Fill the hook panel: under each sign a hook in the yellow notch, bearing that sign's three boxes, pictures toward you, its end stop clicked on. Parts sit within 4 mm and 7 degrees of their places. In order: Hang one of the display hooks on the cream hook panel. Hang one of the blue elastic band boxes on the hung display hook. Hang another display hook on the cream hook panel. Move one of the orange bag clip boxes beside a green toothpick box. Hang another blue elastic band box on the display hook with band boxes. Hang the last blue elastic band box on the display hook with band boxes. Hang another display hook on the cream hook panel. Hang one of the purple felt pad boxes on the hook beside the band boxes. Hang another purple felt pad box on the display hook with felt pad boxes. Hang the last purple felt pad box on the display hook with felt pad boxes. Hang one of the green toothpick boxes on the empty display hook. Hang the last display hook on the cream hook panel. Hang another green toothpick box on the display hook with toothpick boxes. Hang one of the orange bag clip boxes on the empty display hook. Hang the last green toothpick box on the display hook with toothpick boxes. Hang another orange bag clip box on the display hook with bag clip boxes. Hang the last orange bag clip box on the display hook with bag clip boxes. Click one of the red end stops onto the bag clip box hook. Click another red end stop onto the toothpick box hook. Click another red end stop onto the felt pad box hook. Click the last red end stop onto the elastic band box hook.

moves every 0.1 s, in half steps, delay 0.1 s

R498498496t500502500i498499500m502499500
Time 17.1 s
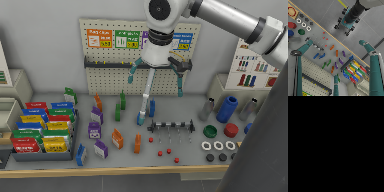C546 R517620368500600500403500478175t500404700i583548700m417548700e599568339

Rt500507500i493496501m507496501
Rt500525505i476486506m524486506
Rt500531506i473485506m527485506
Rt500531504i474485504m527485504
Rt500531501i482490500m527485501
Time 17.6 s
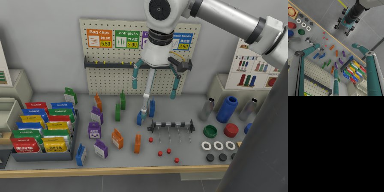C546 R517620368500600500403500478119t500434705i557533706m443533706e599568339

Rt500531499i487492499m526484499
Rt500530497i490494498m526485498
Rt500523495i491494497m519489496
Rt500514495i492495496m513493495
Ri492495496m507496496
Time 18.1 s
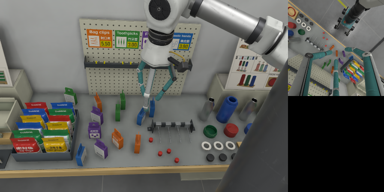C546 R517620368500600500402500478041t500481701i536520703m482511703e599568339

Rt500502499
Ri497499499
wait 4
R498496496
R496496494
hold
hold
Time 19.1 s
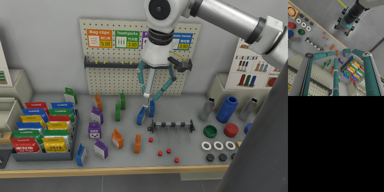C546 R517620368500600500402500478030t500485699i529517700m486508700e598568339

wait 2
R500492496
R500478494e505500516
R500458492502500500500e505490522
R498440492e501480524
R498430494e497474520
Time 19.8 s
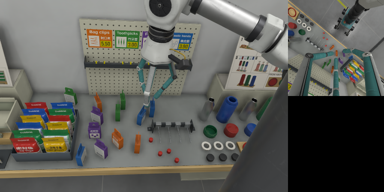C546 R517616367500600500402500478030t500485699i529517700m486508700e598568341

R498436496e497472516
R498444500e497470514
R498448500e499470514
R498446500e497470516
R498454500e499474518
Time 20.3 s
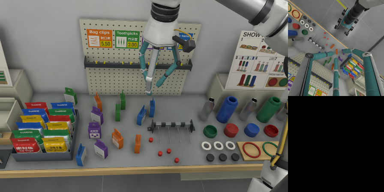C546 R517603367500600500402500478030t500485699i529517700m486508700e597561344

R496468500e499484522
Re501498520
hold
hold
hold
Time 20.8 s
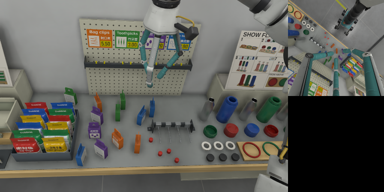C546 R516598368500600500402500478030t500485699i529517700m486508700e597558347

R498496496
hold
hold
B503505500
B509513500
B516524500
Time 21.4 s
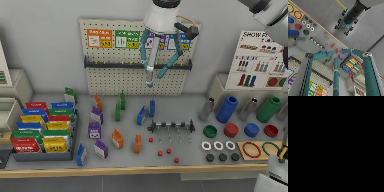C546 R516597368499600501402500478030t500485699i529517700m486508700e596558347

R484500499498500498500 B523535500
B529544499
B533550499
B536553500
B537554500
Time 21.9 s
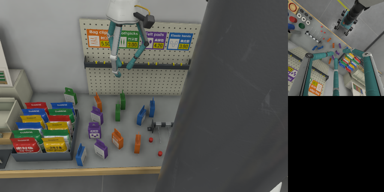C546 R491598377500600500402500478030t500485699i529517700m486508700e572557356

B537553499
B535551499
B532547500
B528541500
B522532500
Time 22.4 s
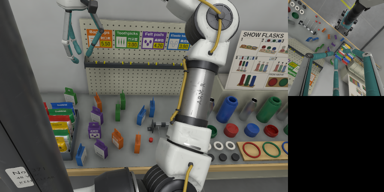C546 R461598389500600500402500478030t500485699i529517700m486508700e544558367

B515522500
B508512500
hold
hold
hold
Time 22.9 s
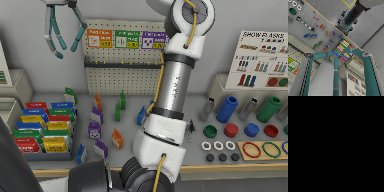C546 R452597392500600500402500478030t500485699i529517700m486508700e534558372

hold
hold
hold
hold
hold
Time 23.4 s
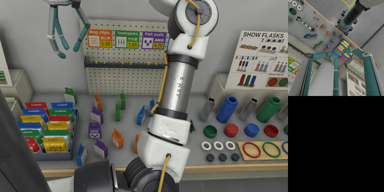C546 R453598392500600499402500478030t500485699i529517700m486508700e533558372

hold
hold
R514520501e526506497
R533544508502498500500e548516499
R561576517502494500500
R579598524504492500500
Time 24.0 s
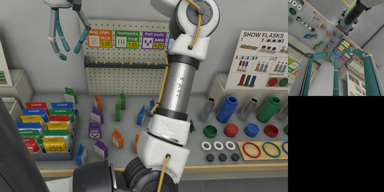C546 R455600393500600500402500478030t500485699i529517700m486508700e536558372

R590612527504490500500
R592618529504490500500
R592618527504488500500
R592618527506488500500
R590618527506488500500e599576480
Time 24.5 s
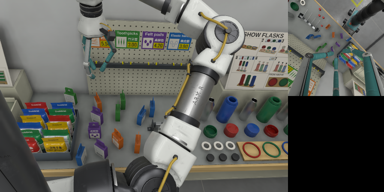C546 R473624399500600503404501471030t500485699i529517700m486508700e556572373

R590618527506486500500
R592618527506486500500
R592618527506486500500
R592618527508486498500
R592618527508486498500
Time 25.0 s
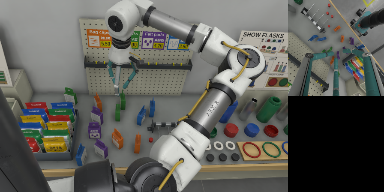C546 R493649406499600507408502462030t500485699i529517700m486508700e575588368

R592618527508486498500e569570450
R592618527506486498500e567568446
R592618527506486500500e559564445
R592618527506488500500
R592618529508488498500
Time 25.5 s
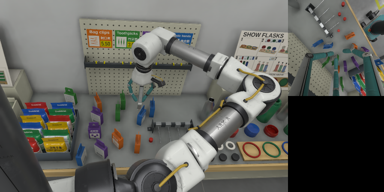C546 R513675413499599511412504453030t500485699i529517700m486508700e589603358

R592616527506490498500
R588612527506490498500
R581604524
R563582519504494498500
R545556512
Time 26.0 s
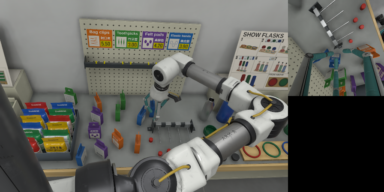C546 R532700419499599514416507446030t500485699i529517700m486508700e597614349

R522528507
R510510501502500500500
hold
hold
hold
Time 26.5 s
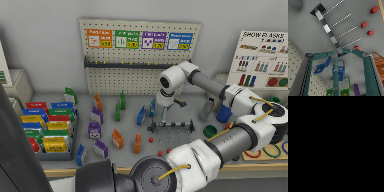C546 R539708421499599516417508445030t500485699i529517700m486508700e599617347

hold
hold
R496496498
hold
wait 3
R498520496
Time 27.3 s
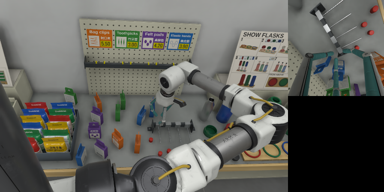C546 R538708421499599516417508445030t500485699i529517700m486508700e599617347

R496542496
R496556494
R498550496e496506508
R498532494e500502502
Re500496502
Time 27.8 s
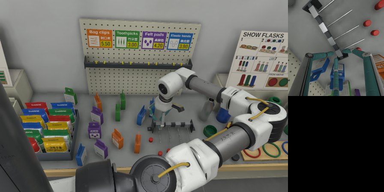C546 R538717421499599515417508445030t500485699i529517700m486508700e598618348

hold
hold
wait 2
Rt500505500i496497500m505497500
hold
Rt500505500i496497500m505497500
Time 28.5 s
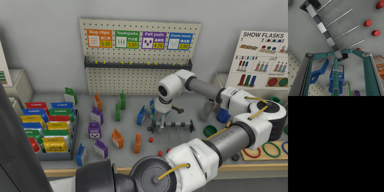C546 R538718421499599516417508445027t500486699i528516700m488507700e597617349

Rt500505500i495498500m505497500
Rt500505500i495498500m505497500
Rt500505500i496498500m505497500
Rt500505500i500499500
Rt500504498i494496498m507497497
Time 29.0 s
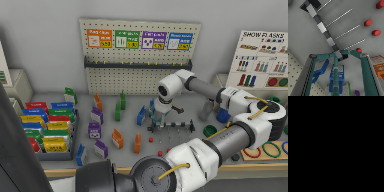C546 R538718421499599516417508445012t500494700i522513700m494503701e597617349

Rt500508496i489493496m512494494
Rt500512495i484491495m516491492
Rt500509496i487493496m513493494
hold
R500486498
R500468498t500509497
R500446498
R498432498
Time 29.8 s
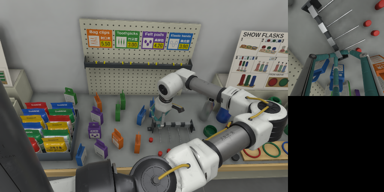C546 R538715421499599516417508445010t500495699i521512699m496502700e598617348

R502420506
R507406520t500510496i486492496m514492493
R516396535498500500500t500512495i484491495m516491492
R521386553t500513495i483490494m518490491
R528388569496500500500t500511496i485491495m515492493
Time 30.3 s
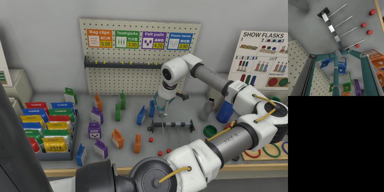C546 R540697425499599515417507445009t500495698i520512699m496502699e599615346

R533392582t500508497i488493496m512493494
R537398592496500498500e465458548
R539402596
R539404598498500498500
R539404598498500498500
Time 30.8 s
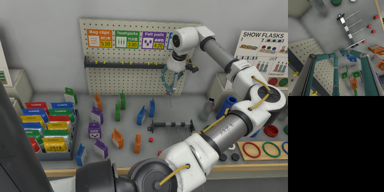C546 R548676443499599512417506445009t500495699i521512699m496502699e593607355

R539408594
R537414586t500509497i487492496m513492494
R530428570500500498500t500511496i485491495m515491493
R521444553t500512495i483490494m517490492
R512464531t500513495i482490494
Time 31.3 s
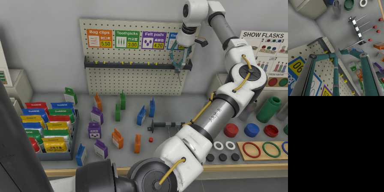C546 R556658462498599510417505445009t500495699i521512699m496502699e581600367

Rt500508497i488493497m512493495
hold
hold
hold
hold
hold
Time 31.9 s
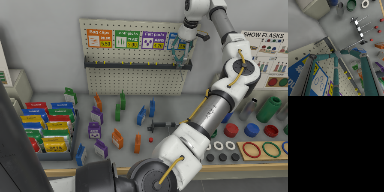C546 R557655465499599511417505445009t500495698i521512700m496503699e577598371

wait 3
R496500502500504500500
R493504510498506500500
R493506518
R493506520
R495502518
R497498514
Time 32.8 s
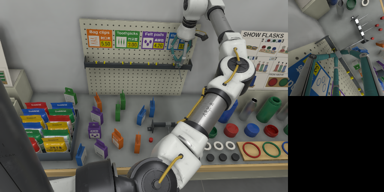C546 R557657468499600510416505447009t500495698i521512700m496503699e573598373

R497496512
R496496508
R498498504
R498500500i487493496
R498502498
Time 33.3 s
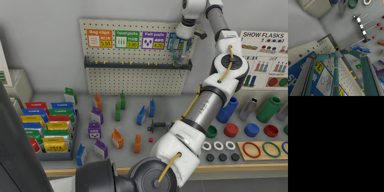C546 R556657471499600510416505447009t500495698i521512699m496503699e570598376

R498506498
R498512498t500509497i486492496m513492494
R498518496t500510496i484491495m515491493
R498520496t500512495i483490494m517490492
R498520496i482490494
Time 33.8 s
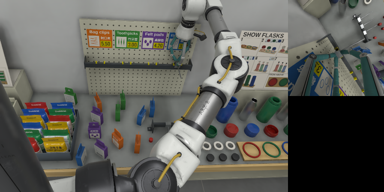C546 R556659471499600510416505447009t500495698i521512699m496503699e571599376

R498518496t500510496i485491495m515491493
R498514496t500508497i487493496m512492494
R498508496
hold
Rt500509497m513492494
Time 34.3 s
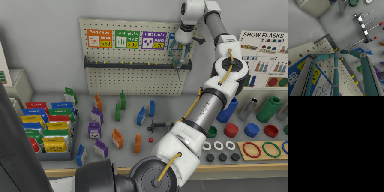C546 R556663471499600510416505447009t500495698i521512699m496503699e572601376

Rt500510496i485491495m515491493
Rt500512495i483490494m517490492
Ri482490494
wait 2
Rt500496499i507504501m497502499
Rt500495500i508504501
Rt500494501i509505502m496502500
R498498496t500492502i508504501m494503501
Rt500493501i507505501m494503501
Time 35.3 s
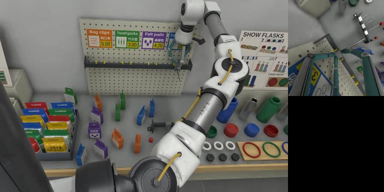C546 R556663471499600510416505447019t500490698i526515700m493504698e572601376

Rt500494501i506504500m494503501
Rt500494501i505504500m495503501
Rt500493500i505504499m495503500
Rt500494500i505504499m495503500
Rt500494500i506504500m495503500
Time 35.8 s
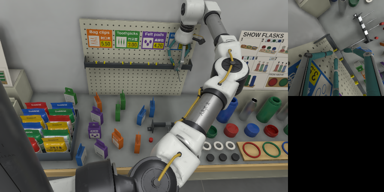C546 R556663471499600510416505447038t500479700i533519700m484509700e572601376

Rt500493500i508504500m494504500
Rt500493500i510504500m494504500
Rt500493500i510503500m494504500
Rt500492501i507502501m493504501
R500486496t500494500i500499501
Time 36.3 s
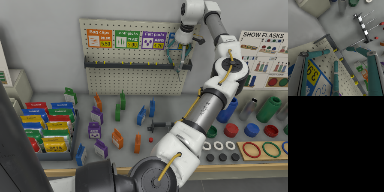C546 R556663471499600510416505447061t500468700i543524699m475514700e572601376

R500466496t500495500i496498501m495503500
R499450486t500496499i494498500m496502499
R498446470t500495500m496502500
R497456448500498500500t500495500i499500500m495503500e532484468
R494466430500496500500t500495500i500501500m495503500e548488455
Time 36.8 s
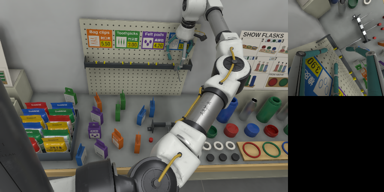C546 R557657470499600510416505447070t500458700i540523700m467519700e573598374

R480482421500492500500m496503500
R457500420498488500500m496503500
R433518418498482500500i501500500m496502500
R411532413498474500500
R399538407498466500500
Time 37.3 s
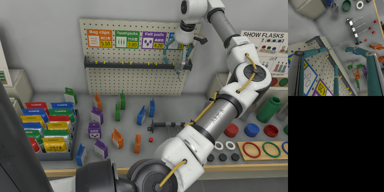C546 R551655455499599510419505441079t500454700i540523700m461523700e583598365

R392540402498462502500
R392542402496458502500e517518485
R390542402496454502500e511512489
R390542402496452502500
R390542402498450502500
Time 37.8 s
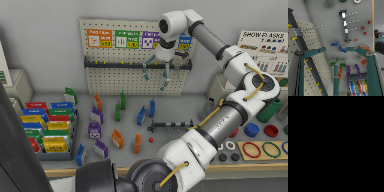C546 R529664435497600509438505421080t500454700i541523700m459523700e587601360

R392544402498448502500
R392542402500448504500
R392544402498448504500e487502517
R390542402500448504500e477502525
R390542402500448504500e470498532
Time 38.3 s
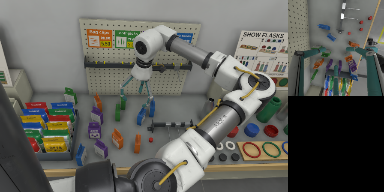C546 R506674415493600507472504404080t500454700i541523700m459523700e586603363

R390544400500448504500
R392544402500450504500
R392544402502452504500
R392542402502456504500
R390542402502460504500e423494558
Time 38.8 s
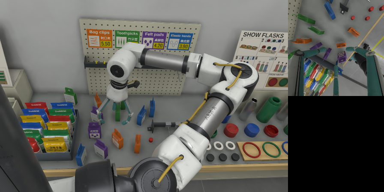C546 R483683394489599504509505400080t500454700i541523700m459523700e576602372

R394540404502464504500
R399540407500468504500
R416534423500476502500
R437524439500484502500
R460514462
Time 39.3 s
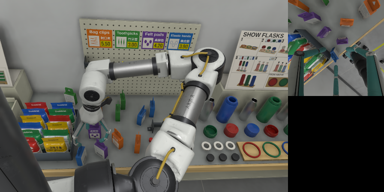C546 R461692375487599502534506406080t500454700i541523700m459523700e555601386

R481506479500496502500
hold
hold
hold
R498498498
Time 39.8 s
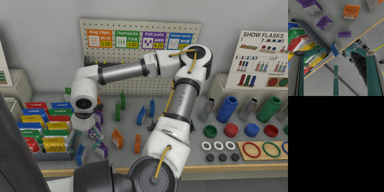C546 R456694371486599502537507408080t500454700i541523700m459523700e550601389

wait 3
R498498498
hold
hold
R500526498500496500500
R502554500500492500500
R502582498500490500500e497542510
R502592498
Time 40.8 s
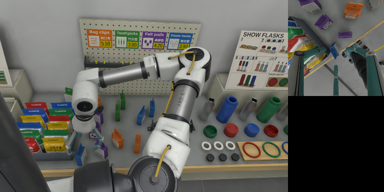C546 R456700371486599501540507409080t500454700i541523700m459523700e549604389

R500584498
R498566498
R498538498
R498516496502500500500
hold
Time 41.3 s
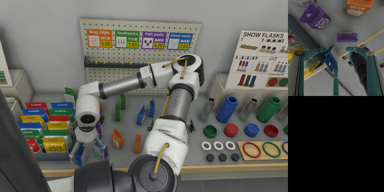C546 R456715371486599501542507409080t500454700i541523700m459523700e547612391

hold
hold
Rt500507500m507496500
hold
Rt500506500m507496499
Rt500503500m506497500
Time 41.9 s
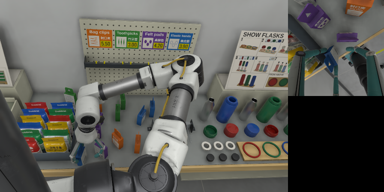C546 R456715371486599501542507409073t500459700i541523700m464520700e546612392

Rm505497500
Rt500502500m505497500
Rt500503499m506495499
Rt500505499m506494499
hold
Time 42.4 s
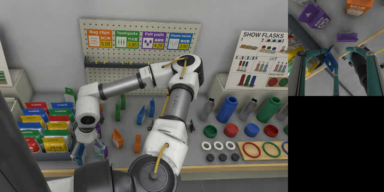C546 R456715371486599501542507409068t500461700i541523700m469519700e547612391

Rt500505499m505493499
Rt500506499m504492499
hold
hold
R498472498
R498442498
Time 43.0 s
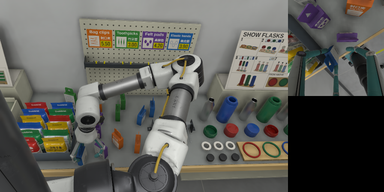C546 R456715371486599501542507409068t500462699i541523700m469518700e547612391

R498404498
R500380496e525436479
R498374498500496500500e527432476
R500380500500492498500
R511402509500484498500
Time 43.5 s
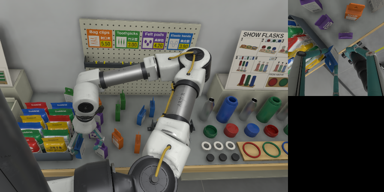C546 R456696371486599502542508410068t500462699i541523700m469518700e550602389

R523424525500474496500
R547448545500460496500
R568466566502446496500
R587482579502432496500
R597492587502420496500e584530453
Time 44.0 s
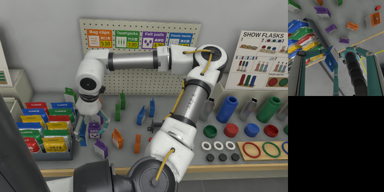C546 R463681378488599499561507421068t500462699i541523700m469518700e560598383

R599496587500412496500
R597498585500410496500
R595500585500408498500
R593504585500410498500
R589518587498412500500
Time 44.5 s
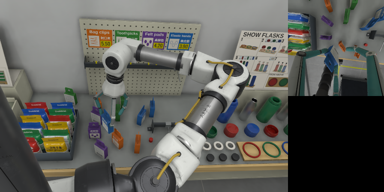C546 R484680396492599492595505471068t500462699i541523700m469518700e574605375

R579536588498416500500
R565562585496424502500e500528504
R550582575498434502500
R531600554498452502500
R518606531500468500500
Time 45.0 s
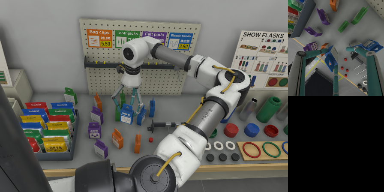C546 R501689414497599486596507528068t500462699i541523700m469518700e576611374

R507590514
R502566504
R500536500502498500500
hold
R498502496
